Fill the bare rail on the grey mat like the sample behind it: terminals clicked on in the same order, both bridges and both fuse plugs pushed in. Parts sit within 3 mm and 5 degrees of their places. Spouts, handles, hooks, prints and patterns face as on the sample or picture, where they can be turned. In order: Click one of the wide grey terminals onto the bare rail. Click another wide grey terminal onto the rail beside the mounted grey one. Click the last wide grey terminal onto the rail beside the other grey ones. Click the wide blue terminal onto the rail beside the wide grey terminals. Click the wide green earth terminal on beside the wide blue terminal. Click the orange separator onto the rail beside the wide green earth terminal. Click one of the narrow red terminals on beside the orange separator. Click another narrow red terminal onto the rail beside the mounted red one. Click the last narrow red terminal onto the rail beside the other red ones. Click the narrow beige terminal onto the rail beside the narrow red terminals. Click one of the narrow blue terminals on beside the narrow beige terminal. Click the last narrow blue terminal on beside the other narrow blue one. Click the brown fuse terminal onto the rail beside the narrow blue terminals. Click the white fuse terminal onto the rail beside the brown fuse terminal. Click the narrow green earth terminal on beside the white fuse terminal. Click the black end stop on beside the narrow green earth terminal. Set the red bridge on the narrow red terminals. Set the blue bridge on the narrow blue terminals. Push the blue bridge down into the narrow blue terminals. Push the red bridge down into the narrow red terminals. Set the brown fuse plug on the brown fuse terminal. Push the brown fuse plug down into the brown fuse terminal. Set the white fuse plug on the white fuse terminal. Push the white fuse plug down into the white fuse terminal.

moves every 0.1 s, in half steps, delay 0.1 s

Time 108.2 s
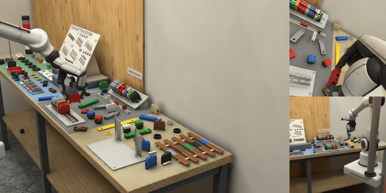C520 R417650669501600497596500528027t521533676i521598678m509564589r486560579l469560572e302553608

R447518598504468501500
R449536592505470503500
R457554580503474503500
R468568559503480503500
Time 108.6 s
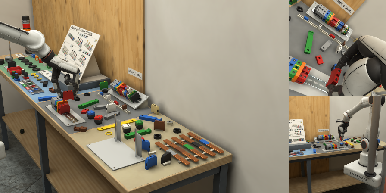C520 R407657688501600497588501548027t521533676i521598678m509564589r486560579l469560572e307552610

R480570537504488501500
R488560519
R492544510502498502500
R497526505
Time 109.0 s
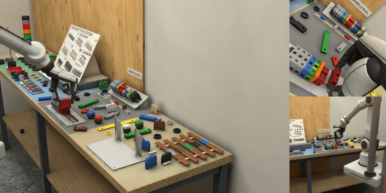C520 R404670694500600498585501553027t521533676i521598678m509564589r486560579l469560572e313552615

hold
hold
R500500498
hold
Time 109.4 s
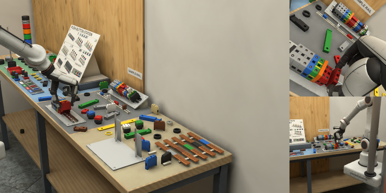C520 R404671694500600498585501553027t521533676i521598678m509564589r486560579l469560572e313552615

R498502500502502500500
R499506504502502502500
R497512505502502502500
R499514504502502502500
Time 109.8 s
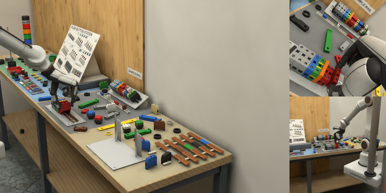C520 R403673695499600500585501552027t521533676i521598678m509564589r486560579l469560572e314552616

R498514502
R498510502
R496512501
R496514501
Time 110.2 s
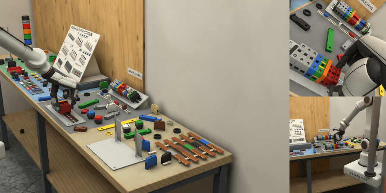C520 R403675696499600500586501552027t520533676i521598678m509564589r486560579l469560572e316552618

R498516500
R498520500
R498522498
R498522498
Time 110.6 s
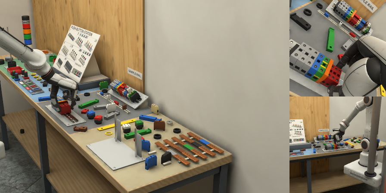C520 R403676696500600501586500552027t519533676i521597677m509564589r486560579l469560572e316552618

hold
hold
R499508496
R501496496
R500494498
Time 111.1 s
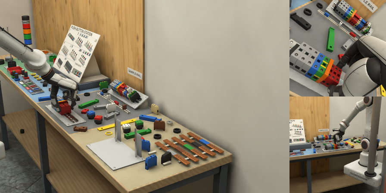C520 R403676696499600500586501552027t520533676i521598678m509564589r486560579l469560572e316552618

R500492498
hold
hold
R500496500t502520496i503480495r500501500
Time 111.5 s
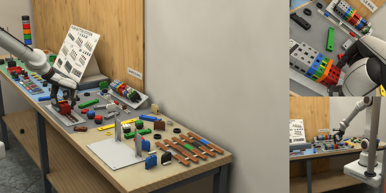C520 R403676696499600500586501552027t520533676i521598678m509564589r486560579l469560572e316552618

Rt501507499i501493499
R500482498t500499500i500501500r500499500
R502464500t500499500i500501500r500499500
R510440500500504500500t500498500i500501500
R522428499502510500500t500497500i500504500m500499502r500500501l500499501
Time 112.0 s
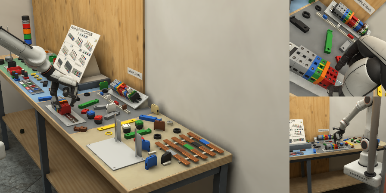C520 R404669696499600501586500551029t520531676i522599678m509564589r486560579l469560572e313552615

R551432499506520501500t501492500i500509500m500499507r500499506l501498505
R575448497508528500500i500509500m500497511r500499505l500498504
R588468498508534498500m500498511r500498509l501497508
R588484498507536496500m500500508l500500505
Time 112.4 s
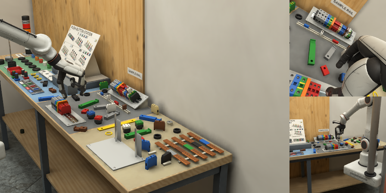C520 R418657696500600506594498533039t521524676i522609678m509561600r486558586l469557577e316552617

R586494499509536496500m500501505r500500505l500501504
R582500498509534496500r500500503l501500502
R577502497509534494500m500500502r500500503l501500502
R575502497509536494500
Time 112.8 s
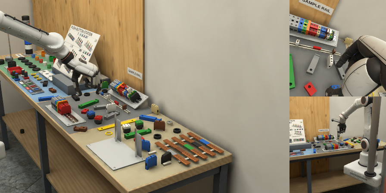C520 R436656696504599513600495508041t521524676i522609678m509562605r486557592l469557582e325554624

R573502498509536496500r500500502l500499502
R570502500509536496500
R572502500509536494500
R572500500509536494500l501499501
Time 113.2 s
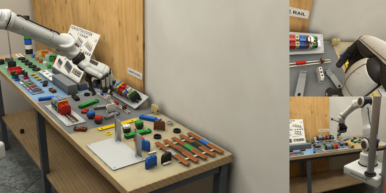C520 R452656696510598518598493481041t521524676i522609678m509562605r486557594l469556584e335557631

R569500499509536496500
R569502499509536496500
R571502498509536494500
R572502500509534494500
